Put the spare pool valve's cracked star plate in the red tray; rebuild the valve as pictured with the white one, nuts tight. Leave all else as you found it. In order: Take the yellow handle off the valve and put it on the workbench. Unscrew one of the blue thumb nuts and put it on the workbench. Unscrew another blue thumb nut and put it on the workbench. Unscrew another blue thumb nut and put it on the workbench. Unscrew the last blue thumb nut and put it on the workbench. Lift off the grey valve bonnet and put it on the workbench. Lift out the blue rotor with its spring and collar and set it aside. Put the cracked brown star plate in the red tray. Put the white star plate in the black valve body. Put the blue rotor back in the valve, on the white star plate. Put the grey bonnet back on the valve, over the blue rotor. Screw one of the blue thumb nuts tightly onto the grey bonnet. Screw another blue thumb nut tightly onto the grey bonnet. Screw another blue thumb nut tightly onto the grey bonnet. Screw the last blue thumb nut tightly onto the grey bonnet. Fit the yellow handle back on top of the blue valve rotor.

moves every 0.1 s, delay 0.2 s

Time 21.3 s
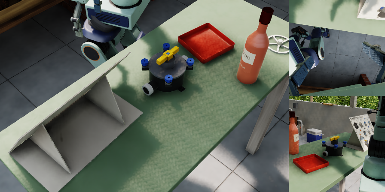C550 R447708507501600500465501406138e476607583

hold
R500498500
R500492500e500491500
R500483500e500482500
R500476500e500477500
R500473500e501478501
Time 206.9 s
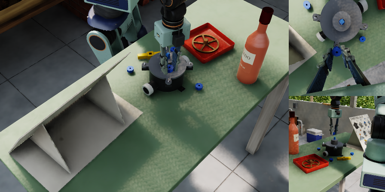C550 R518713458500600500590500544025e463611518

R500504499
R499509499
R499513499
R500515500
R500513500
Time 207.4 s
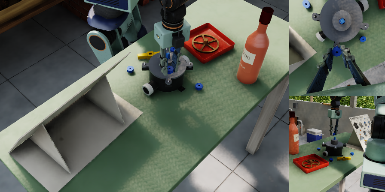C550 R518715458500600500590500544025e463612517

R500511500
R500508500
R501506500
R500505500
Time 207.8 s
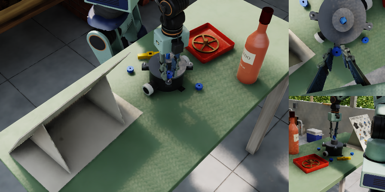C550 R518721458500600500590500544025e463614516

R500505500
R500505500
R500505500
R500504501
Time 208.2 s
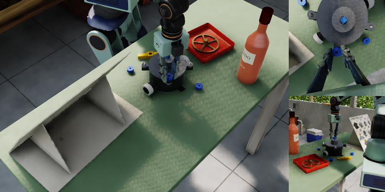C550 R518723458500600500590500544025e464615515

R500503501
hold
hold
R500502500500523500500
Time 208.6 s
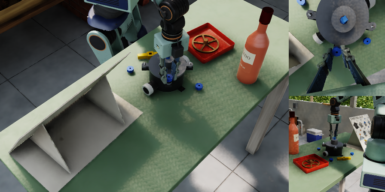C550 R518724458500600500590500544025e464615514

R500501500500546500500
R500501500500556499500
R500501500500557499500
R501501500500556499500e514492506
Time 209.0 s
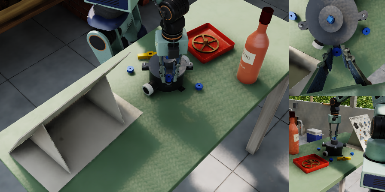C550 R518724458500600500600500502025e467614515

R501501500499557499500
R501501500499557499500
R500501499499556499500
R500501499499556499500
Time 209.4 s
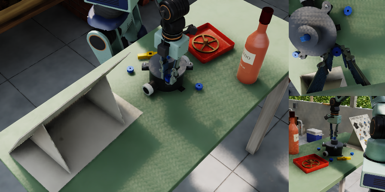C550 R518724458500600500568501426025e474610518

R500501499499557499500
R500501499499557500500e513496506
R500501499499557500500
R499501498499557500500
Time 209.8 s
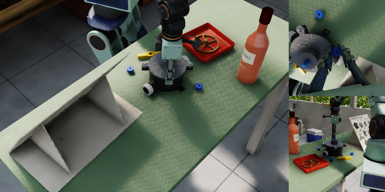C550 R518724458500600501490501400025e481608521

R499501498499558500500
R499501498499557500500
R499500498499556500500
R498500498499556500500
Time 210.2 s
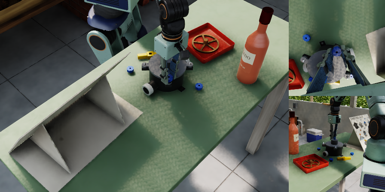C550 R518724458500600501418501442025e487607523

R498500498499556500500
R498500499499556501500e513499506
R498500499499556501500
R497500499499556500500
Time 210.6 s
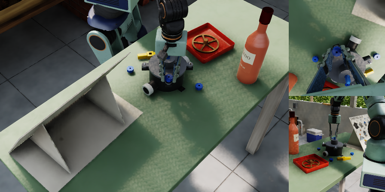C550 R519724458501600501402501522025e494606526

R497500499499557501500
R497500499499556501500
R497500500499557500500
R497500500499557501500
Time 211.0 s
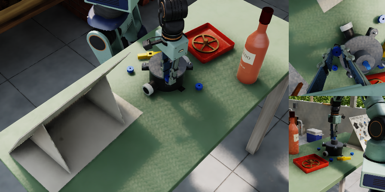C550 R519725458501600501451500587025e500606528

R497500500499557501500
R497500500499557501500e514502505
R497500500499553501511
R497500500499531501500
